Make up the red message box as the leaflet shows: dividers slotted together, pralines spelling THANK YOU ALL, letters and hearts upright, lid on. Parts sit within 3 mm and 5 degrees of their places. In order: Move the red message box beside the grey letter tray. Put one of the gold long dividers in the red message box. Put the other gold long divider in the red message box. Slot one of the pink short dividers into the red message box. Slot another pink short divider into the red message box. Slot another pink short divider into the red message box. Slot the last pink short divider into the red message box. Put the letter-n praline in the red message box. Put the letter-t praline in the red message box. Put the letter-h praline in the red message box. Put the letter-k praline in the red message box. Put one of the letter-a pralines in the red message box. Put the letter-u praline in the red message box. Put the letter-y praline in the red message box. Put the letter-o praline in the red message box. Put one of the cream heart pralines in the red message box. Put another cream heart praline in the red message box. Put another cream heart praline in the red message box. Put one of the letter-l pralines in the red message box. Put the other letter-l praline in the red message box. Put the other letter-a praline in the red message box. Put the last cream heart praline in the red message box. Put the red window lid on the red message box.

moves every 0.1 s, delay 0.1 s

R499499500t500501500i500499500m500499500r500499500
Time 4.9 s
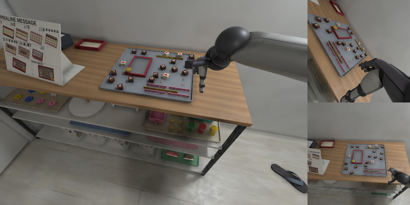C548 R541578345500600500501500600081t513490603i518589604m503590605r489590602e586528261 E501548

R504499504500502501500t500509501i500491501m500491500r500491500
R511499510501504502500t500511501i500486501m500488500r500488500
R522500519501508504500t500514501i500487501m500488500r500489500
R531500528502512507500t500512500i500488500m500488500r500488500
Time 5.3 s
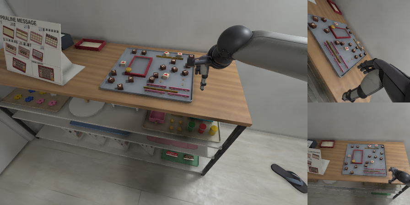C548 R543578348498600500505500600067t513499604i518578605m503580605r490580602e586528262 E501548

R538500535503515508500t500512500i500489500m500488500r500488500
R543499538504517509500t500512500i500490500m500488500r500488500
R545499540504517508500t500502500i500499500m500499500r500494500e500514516
R545499540505517508500t501513498i500493499m500497499r500494500
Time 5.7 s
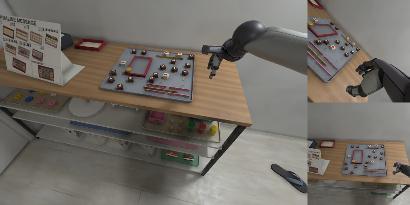C548 R557578360488599505523498597040t513513605i518565606m503566605r490566602e586531265 E501548

R544504540505517508500t500502500i500496500m500495500
R544510539506518508500t500503500m500495500
R542519537506517507500t500501500i500499500m500499500
R538528534506515506500t501518496i500490498m500496499
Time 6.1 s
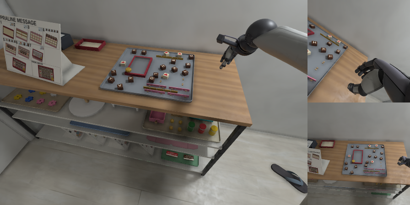C548 R576581377479597515547496588031t513518604i518561606m503562605r490562602e584539274 E501548

R531532528506512504500t499500500i500501500m500499500
R524530522505510503500t499496501i500503500
R516523515504507502500
R509515509
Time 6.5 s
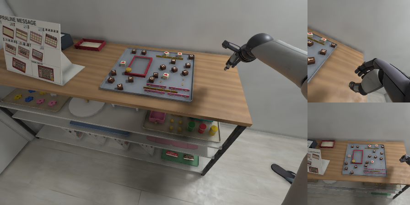C548 R585591386477595523557494582028t512520604i518560605m503561605r490562602e582545280 E501548

R505509505502502501500
R503504502
R501502501
R500500500500501500500
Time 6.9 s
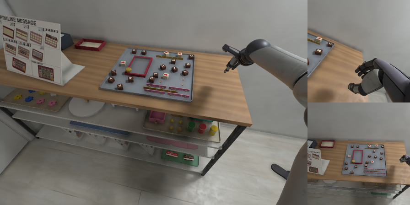C548 R587595388476594525560494580031t512518605i518561605m503561605r490562602e582548282 E501548

hold
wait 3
R498498499
R498497498
R498497498
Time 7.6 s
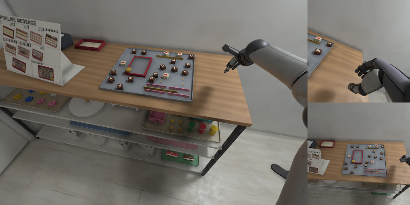C548 R587595388476594525560494580031t512518605i518561605m503561605r490562602e581548283 E501548

hold
hold
hold
B502501501
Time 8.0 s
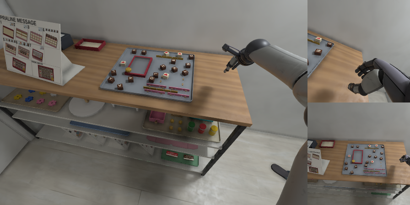C548 R587595388476594525560494580031t512518605i518561605m503561605r490562602e582548282 E501548

B506505504
B512511508
B518516512
B524521516
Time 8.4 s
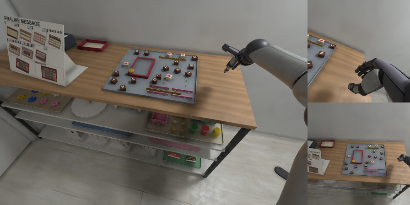C548 R587595388476594526560494580031t512518605i518561605m503561605r490562602e582548282 E501548

B529525520
B533530523
B537534526
B542537529
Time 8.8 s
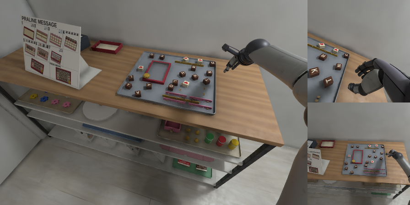C548 R587595388476594525560494580031t512518605i518561605m503561605r490562602e583548280 E501548

B545540531
B548543533
B550545535
B551547536
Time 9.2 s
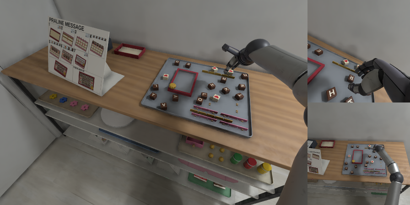C548 R587595388476594525560494580031t512518605i518561605m503561605r490562602e584548278 E501548

B551548536
B552547536
B552546536
B550546535
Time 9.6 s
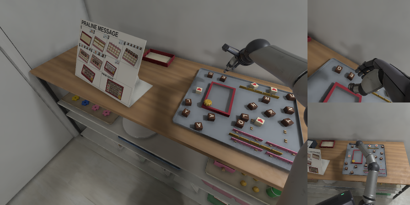C548 R587595388476594525560494580031t512518605i518561605m503561605r490562602e582548282 E501548

B548545534
B546542533
B543539530
B540535527
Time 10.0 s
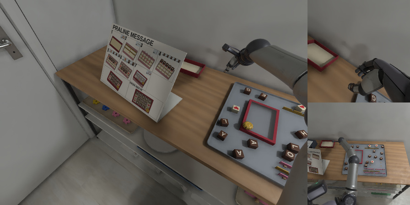C548 R587595387476594525560494580031t512518605i518561605m503561605r490562602e582548282 E501548

B536531525
B531527522
B526523518
B520518514
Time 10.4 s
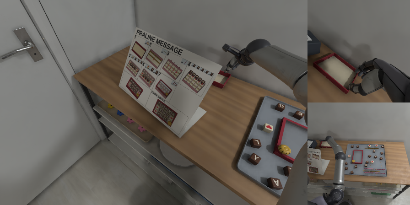C548 R587595387476594525560494580031t512518605i518561605m503561605r490562602e584548280 E501548

B515513510
B509508506
hold
hold
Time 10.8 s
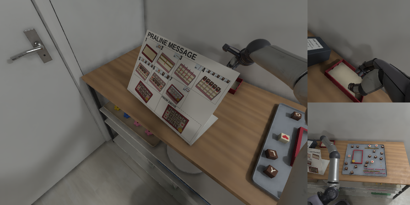C548 R587595387476594525560494580031t512518605i518561605m503561605r490562602e582548282 E501548

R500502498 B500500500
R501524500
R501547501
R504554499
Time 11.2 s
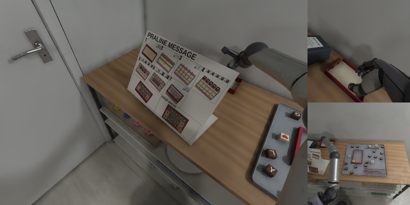C548 R587600388476594525560494580031t512518605i518561605m503561605r490562602e582549283 E501548

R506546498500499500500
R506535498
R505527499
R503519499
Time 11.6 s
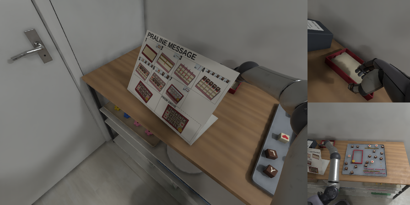C548 R589616388476594525560494580031t512518605i518561605m503561605r490562602e582555285 E501548

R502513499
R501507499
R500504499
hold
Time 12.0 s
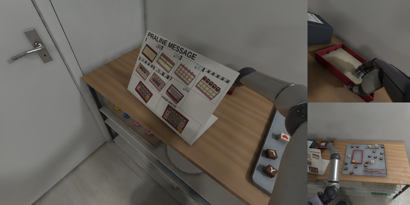C548 R591621387476594525559494580032t512517605i518561605m503561605r490562602e582559286 E501548

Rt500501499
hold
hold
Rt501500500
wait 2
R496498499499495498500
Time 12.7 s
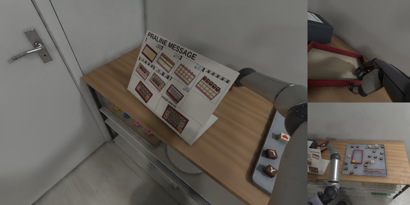C548 R591622387476594525559494580031t512518604i518561605m503561605r490561602e582559286 E501548

R493498499498490496500
R489498498496483492500
R486499497495478489500
R483499496495474487500
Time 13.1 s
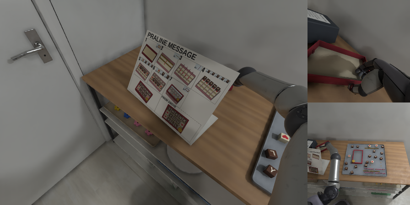C548 R589621387478595520550493586031t513518604i518561605m503561605r490561602e582560286 E501548

R481498496496473487500
R482498496497474487500
R484499496498477488500e502506500
R487499497499481490500
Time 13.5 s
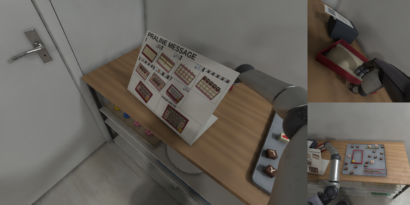C548 R583622386489599509519493598031t513518604i518561605m503561605r490561602e582561286 E501548

R491499497500486493500
R494499498500491495500
R495498498500494497500
hold
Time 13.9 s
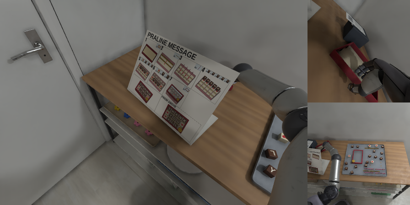C548 R580622385498600507498493600031t513518604i518561605m503561605r490561602e583563286 E501548

R498499499500498499500
hold
hold
hold
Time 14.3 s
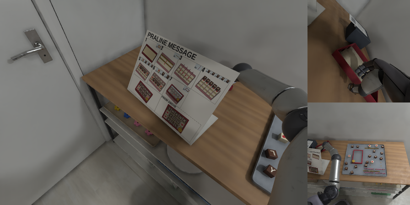C548 R579622385500600507495493600031t513518604i518561605m503561605r490561602e583563286 E501548

R499499499t500503500i500497500m500496500r500495500
R499500499t500504500i500496500m500495500
Ri500496500m500495500r500495500
Rt500503500i500496500m500495500r500495500
Rt500503500i500496500m500495500r500495500
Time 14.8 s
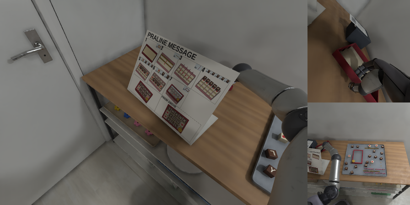C548 R579622385500600507495493600024t513521604i518558605m503557605r490557602e583563286 E501548

Rt500503500i500496500m500495500r500494500
Rt500503500i500496500m500495500r500494500
Rt500503500i500496500m500495500r500494500
Rt500503500i500496500m500495500r500494500
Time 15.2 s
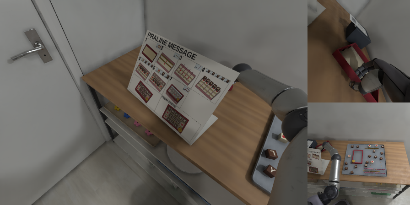C548 R579622385500600507495493600015t513524604i518553605m503551605r490550602e583563286 E501548

Rt500504500i500495500m500495500r500494500
R499498499t499504500i500495500m500495500
R499496499t499504500i500495500m500495500
R499492499t500504500i500495500
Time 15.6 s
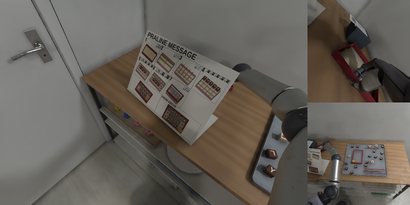C548 R579622385500600507495493600006t513528604i518548605m503545605r489543603e583563286 E501548

R499487499t500504500i500495500
R499478499t500501500i500498500r500497500
R499472499t502515494i499492496m500494497r500496500
R499477499t504529485i498484491m501490494
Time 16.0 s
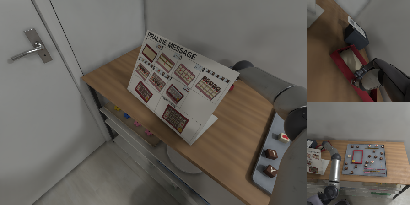C548 R579618385500600507495493600001t512530605i518544606m503543606r489542603e583561286 E501548

Rt506538475i498480487m501488492r502493496
R499496499t505536477m501489493r502492496
Rt504535478i497477487m500487493
Ri497475486r500496498
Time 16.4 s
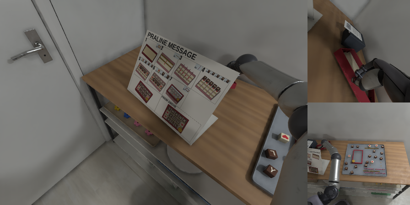C548 R579613385500600507495493600000t515534603i518544605m504541605r490538602e583559285 E501548

R499496499t503533479i497474485
R499484499
R499470499
R499460499
